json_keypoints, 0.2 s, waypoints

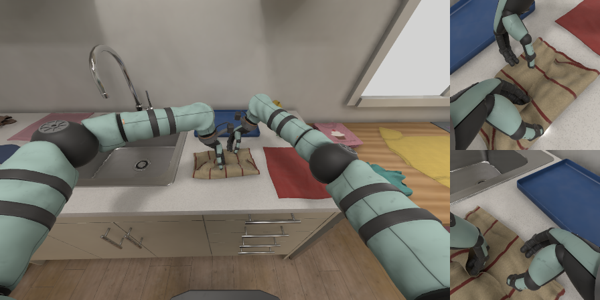R 610 -31 939, -59 24 -77, 79 39 -48, 42, tips 12 12 105, 18 67 105, 3 67 106. L 523 13 946, -55 -23 -81, -83 4 55, 43, tips 13 -12 105, 18 -67 105, 3 -67 105. Base. Head 0 35. Camera 154 0 1363, 73 0 -68, 0 -100 0
{"right": {"points": [680.2, -59.9, 1031.1, 585.0, -42.9, 953.5, 634.2, -18.8, 923.6], "thumb": [12.2, 11.7, 104.5], "index": [17.8, 66.6, 105.3], "middle": [3.2, 66.8, 105.9]}, "left": {"points": [588.6, 40.3, 1042.5, 496.9, 14.6, 963.1, 549.0, 11.8, 928.5], "thumb": [12.6, -11.6, 104.8], "index": [18.1, -66.9, 105.2], "middle": [3.0, -66.6, 105.4]}, "base": [0.0, 0.0, 0.000], "head": [0.000, 0.611]}

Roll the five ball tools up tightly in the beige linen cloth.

{"right": {"points": [680.4, -59.7, 1028.5, 583.8, -43.2, 952.0, 634.9, -18.2, 920.5], "thumb": [12.3, 11.6, 104.5], "index": [17.8, 66.8, 105.3], "middle": [2.9, 71.4, 106.4]}, "left": {"points": [586.0, 40.3, 1043.8, 494.0, 14.5, 964.7, 546.4, 11.8, 929.8], "thumb": [12.7, -11.6, 104.8], "index": [18.1, -67.1, 105.2], "middle": [3.0, -66.2, 105.4]}, "base": [0.1, -0.1, 0.000]}
